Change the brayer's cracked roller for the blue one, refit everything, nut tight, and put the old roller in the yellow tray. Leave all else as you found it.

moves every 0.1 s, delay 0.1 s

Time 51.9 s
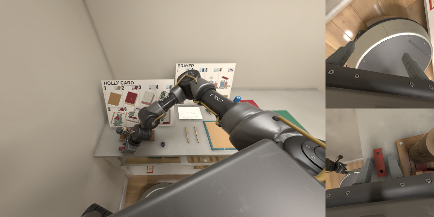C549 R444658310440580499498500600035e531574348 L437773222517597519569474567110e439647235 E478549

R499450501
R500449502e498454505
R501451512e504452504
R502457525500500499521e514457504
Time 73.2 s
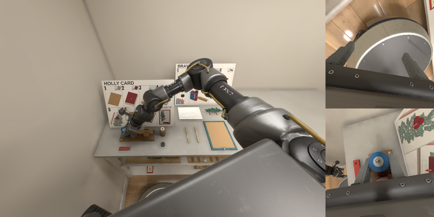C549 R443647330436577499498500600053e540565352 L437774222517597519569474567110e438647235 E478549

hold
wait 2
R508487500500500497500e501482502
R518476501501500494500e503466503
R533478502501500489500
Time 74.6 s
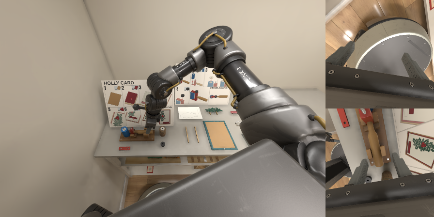C549 R484639333481598500498500600056e546537352 L437773222517597520569474567110e438647235 E478549

R547499503500500483500e500487497
R530499501500500489500e499491498
R513499500
hold
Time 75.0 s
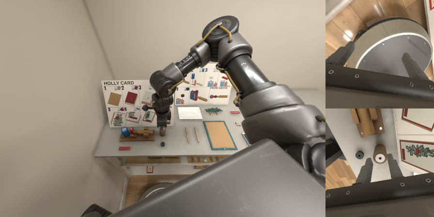C549 R500639333499600500498500600034e547533351 L437773222517597520569474567110e438647235 E478549

hold
hold
hold
hold
R500508500
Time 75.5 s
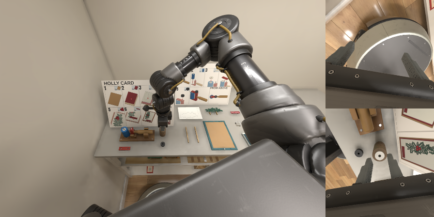C549 R500639333500600500498500600034e547533351 L437774222517597519569474567110e438647235 E478549

R500516500
R500516500
R500509501
R501504500
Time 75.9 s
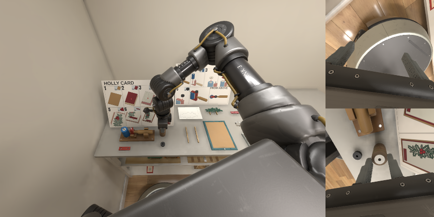C549 R500644333500600500498500600034e546538351 L437774222517597519569474567110e438647235 E478549

hold
hold
R500501500500500500486
hold
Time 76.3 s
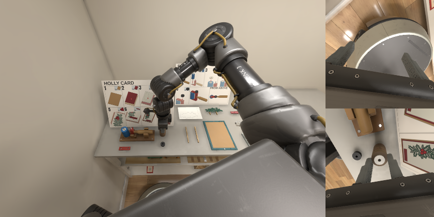C549 R500644333500600500498500600032e546538352 L437774222517597519569474567110e438647235 E478549

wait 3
R500501500500500500496
hold
hold
R487492499
R472484498
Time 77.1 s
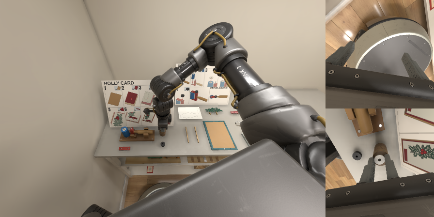C549 R500644333500600500498500600023e544537351 L437774222517597519569474567110e438647235 E478549

R457479498
R448481496
R445482496
R445483497e455490481
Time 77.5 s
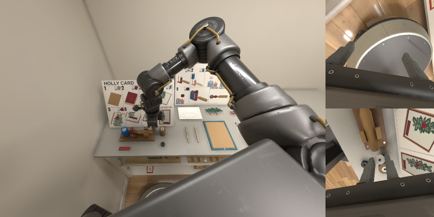C549 R482637332500600500498500600023e529533347 L437774222517597519569474567110e438647235 E478549

R446483497500500500500
R445483496
R445485496
R447491497
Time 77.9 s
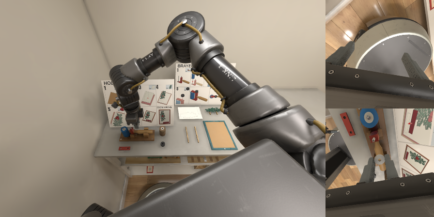C549 R460629331500600500498500600023e511530337 L437773222517597519569474567110e439647235 E478549

R460508498
R475524499
R490523500
R497512501
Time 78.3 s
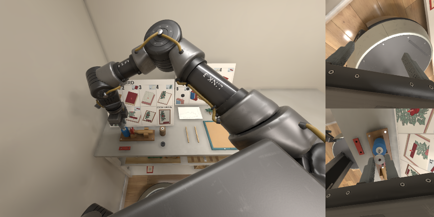C549 R446634330501600500498500600023e501536332 L438773222517597519569474567110e439647236 E478549

R500503500
R501501499
hold
hold
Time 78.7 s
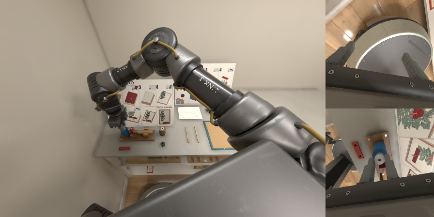C549 R445635330500600500498500600023e501537332 L437773222517597519569474567110e439647236 E478549

R500500501
hold
R500501500
R500502500
